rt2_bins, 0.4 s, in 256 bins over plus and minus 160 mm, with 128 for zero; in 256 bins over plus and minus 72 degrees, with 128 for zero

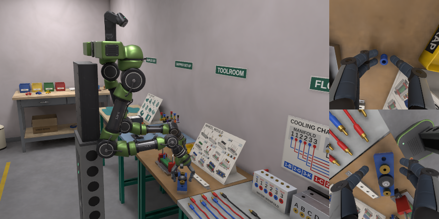R 344 -304 939, 1 0 -100, -86 50 0, 69, tips 0 -44 145, 12 42 147, -12 43 147. L 557 105 873, 0 0 -100, 99 13 0, 27, tips 0 22 146, 12 -21 146, -12 -21 147. Base. Camera -322 -1433 1660, 42 87 -24, 90 -43 2

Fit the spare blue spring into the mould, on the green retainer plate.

0 128 128 128 128 128 128 113 128 128 128 128 128 128 128 128 128 128 128 128 128 128 128 225 128 123 128 128 132 128 128 133 128 128 128 128
